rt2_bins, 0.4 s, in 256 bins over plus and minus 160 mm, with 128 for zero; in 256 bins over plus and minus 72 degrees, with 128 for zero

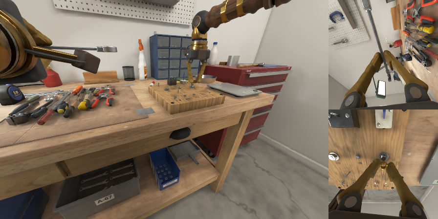R 587 -369 71, -1 0 -100, -25 -97 0, 18. L 482 81 184, 100 5 0, 0 0 -100, 4. Camera 173 -37 172, 82 -36 -44, -40 -92 1

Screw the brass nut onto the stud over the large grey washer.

0 131 128 123 128 128 128 229 128 128 128 128 128 128 255
